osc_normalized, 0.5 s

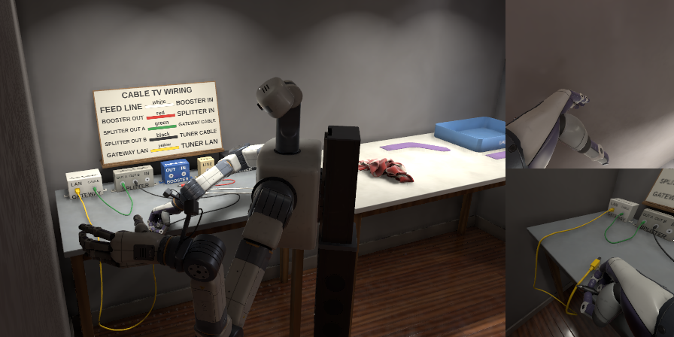R 546 -149 -4, 23 40 -89, 87 -50 1, 1, tips 18 33 107, 19 55 108, 7 43 67, -10 41 60, -21 40 54. L 369 502 385, 75 -66 1, -66 -75 -9, 96, tips 15 12 123, 21 -106 124, 4 -106 125, -13 -107 122, -28 -104 102. Base. Camera -66 1326 849, 15 -92 -36, -99 -16 0

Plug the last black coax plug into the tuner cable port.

[-0.060, -0.170, 0.472, 0.005, 0.012, -0.043, 1.00, -0.001, -0.027, 0.018, -0.001, 0.024, 0.020, 0.000, 0.007, -0.014, -0.005, 0.010, -0.011, -0.002, 0.007, -0.014, 0.000, 0.000, 0.000, 0.000, 0.000, 0.000, -1.00, 0.000, 0.000, 0.000, 0.000, 0.000, 0.000, 0.000, 0.000, 0.000, 0.000, 0.000, 0.000, 0.000, 0.000, 0.000, 0.000, 0.000, 0.000]
